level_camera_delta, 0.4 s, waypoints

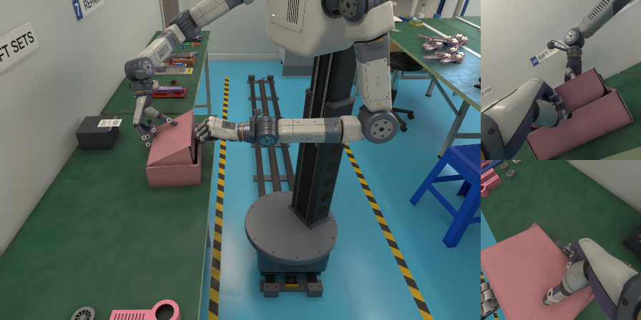R -261 577 903, 67 71 -21, -69 49 -53, 71, tips 16 -13 123, 15 103 125, 7 43 74, -10 40 66, -21 39 59. L -132 575 882, -73 66 14, 68 73 6, 0, tips 15 -38 124, 16 -56 125, 6 -43 74, -10 -40 66, -21 -39 60. Camera 671, 0 60 80, 100 0 0

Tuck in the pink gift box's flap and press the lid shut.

R507512501497500528499t498501500i500503498m500500500r500499500l500500500 L540492504500500496500t500500500i499498501m500500500r500500500l500500500
